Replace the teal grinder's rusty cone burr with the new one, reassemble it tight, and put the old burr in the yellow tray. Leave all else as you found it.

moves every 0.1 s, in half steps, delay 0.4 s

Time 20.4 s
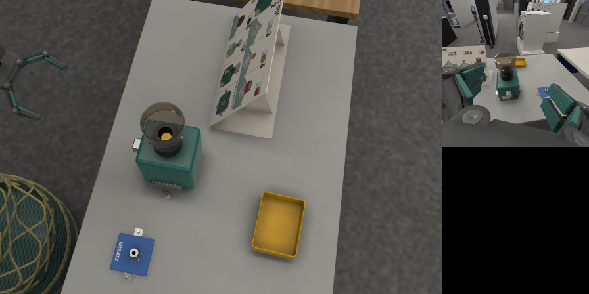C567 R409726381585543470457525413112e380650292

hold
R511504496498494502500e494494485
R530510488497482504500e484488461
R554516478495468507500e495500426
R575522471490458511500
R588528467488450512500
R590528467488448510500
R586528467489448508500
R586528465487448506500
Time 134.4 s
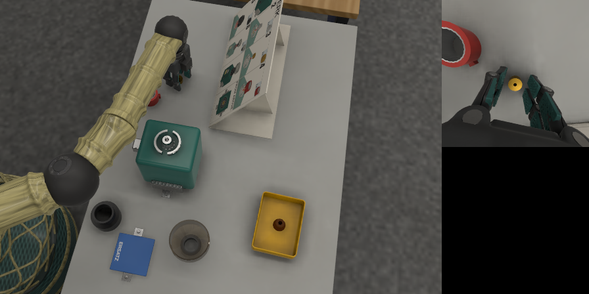C567 R469815445500600500554500584038e421739336

R500476500500500500492
R500450500500496500500
R500420498500486498500
R499404496498474500500
R500394490498468500500
R500396486500468500500
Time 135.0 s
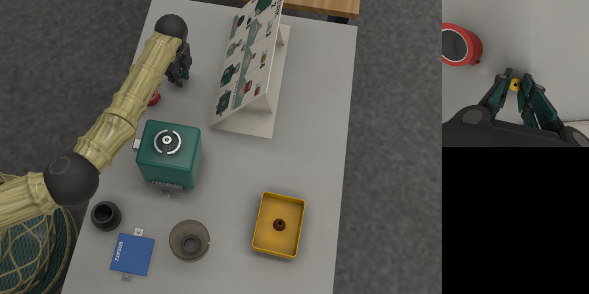C567 R469811445500600500554500584021e421738336

R500396476500468500500
R501400470500468502500
R500404460500468500500
R498412447498468500500e501448454
R498420433498468500500e503452438
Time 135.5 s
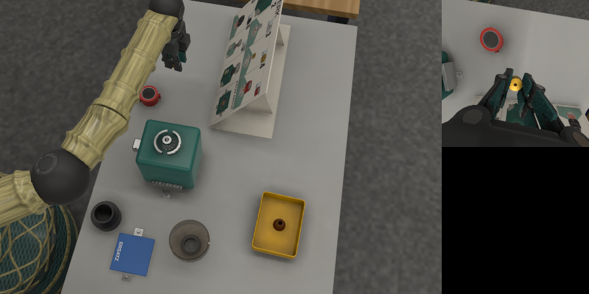C567 R469786443501600501532499595021e420726333

R498430423500468502500e506462422
R500448411500470502500
R501462403500470502500
R499478399500468502500
R498490394498468502500
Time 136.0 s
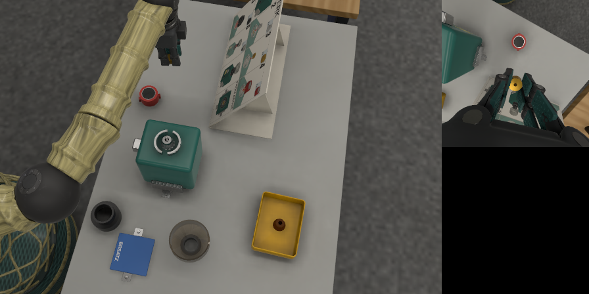C567 R468762429501600500502500600021e420712320

R498498392498468502500
R498500394500468502500
R498502396500468502500
R499506399498470500500
R499512415498474500500
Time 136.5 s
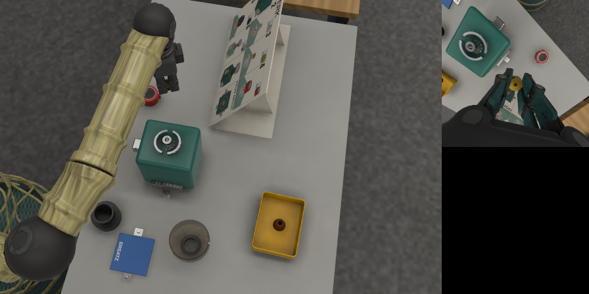C567 R468754402501600500473500596021e422708294

R500520437498480502500
R499530465498486502500
R500532486
R499524496500496500500
R500514500500498500500
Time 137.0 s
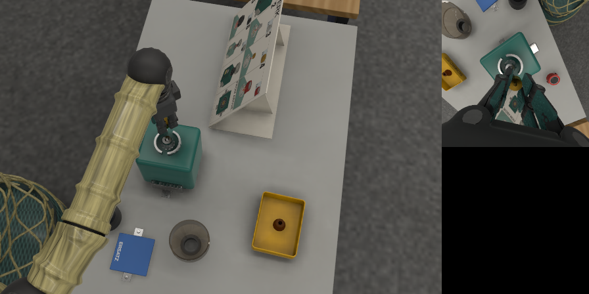C567 R467756377501600501448500585021e421710268

R500506500
hold
hold
R498500500
R500504502
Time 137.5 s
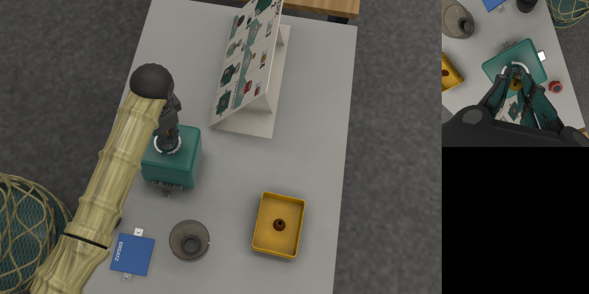C567 R467762374500600500443500582021e421714263

R500508502
R500510500
R500510500
R498508500
R498508502
R500510502
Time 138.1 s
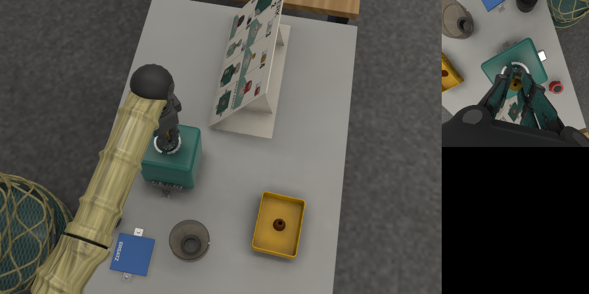C567 R467763374500600500444500583021e421714263

R500510500
R500510500
R500508500
R498508500
hold
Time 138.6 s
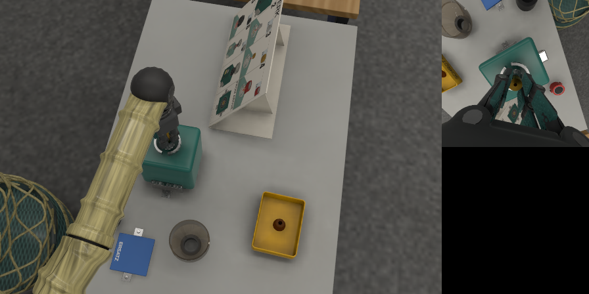C567 R467766374500600500444500583021e421716263

R500500500
hold
hold
hold
hold
hold
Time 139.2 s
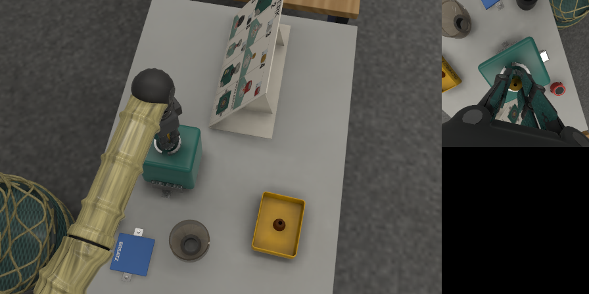C567 R467767374500600500444500583021e421716263

R498500500500544500500
R498500500500586500500
R500500500500602502500
R500500500500604502500
R498500500500606500500
R498500500500606500500
R498500500500604500500
R498500500502604500500
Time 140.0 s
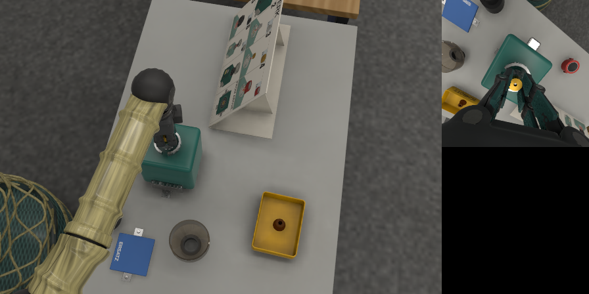C567 R467767374500600500500500600021e420712263

R498500498502604500500
R498500498500604500500
R498500498500606502500
R498500498500608502500
R498500498500608502500
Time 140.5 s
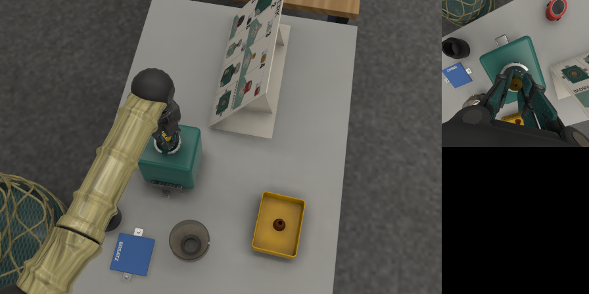C567 R467767374500600500583500556021e418704264

R498500498500610502500e486468510
R498500498500610500500
R498500498500610500500
R498500500500610502500
R498500500500610502500
